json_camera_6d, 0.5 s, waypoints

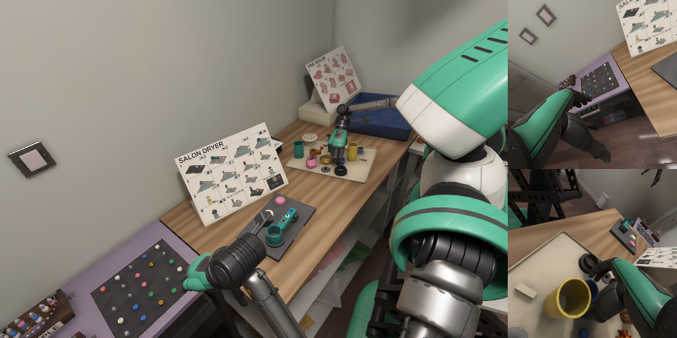R 413 -53 1260, 15 79 59, -47 58 -66, 56, tips 15 11 124, 23 82 126, 6 82 125, -10 40 66, -22 39 59. L -73 254 557, 15 79 59, 84 21 -49, 96, tips 15 12 123, 21 -106 124, 4 -106 125, -13 -107 122, -28 -104 102. Base. Camera 799, -15 -79 -59
{"right": {"position": [0.413, -0.053, 1.260], "rotation": [0.870, 0.182, -0.459, -0.472, 0.581, -0.663], "gripper": 0.056, "thumb": [0.015, 0.011, 0.124], "index": [0.023, 0.082, 0.126], "middle": [0.006, 0.082, 0.125], "ring": [-0.010, 0.040, 0.066], "little": [-0.022, 0.039, 0.059]}, "left": {"position": [-0.073, 0.254, 0.557], "rotation": [0.516, -0.573, 0.637, 0.844, 0.213, -0.492], "gripper": 0.096, "thumb": [0.015, 0.012, 0.123], "index": [0.021, -0.106, 0.124], "middle": [0.004, -0.106, 0.125], "ring": [-0.013, -0.107, 0.122], "little": [-0.028, -0.104, 0.102]}, "base": [0.000, 0.000, 0.000]}

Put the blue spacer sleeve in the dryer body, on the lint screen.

{"right": {"position": [0.413, -0.052, 1.261], "rotation": [0.869, 0.182, -0.459, -0.472, 0.581, -0.663], "gripper": 0.039, "thumb": [0.015, 0.019, 0.124], "index": [0.023, 0.073, 0.126], "middle": [0.006, 0.072, 0.125], "ring": [-0.009, 0.040, 0.066], "little": [-0.022, 0.039, 0.059]}, "left": {"position": [-0.073, 0.254, 0.557], "rotation": [0.516, -0.573, 0.637, 0.844, 0.213, -0.492], "gripper": 0.096, "thumb": [0.015, 0.012, 0.123], "index": [0.021, -0.106, 0.124], "middle": [0.004, -0.106, 0.125], "ring": [-0.013, -0.107, 0.122], "little": [-0.028, -0.104, 0.102]}, "base": [0.000, 0.000, 0.000]}
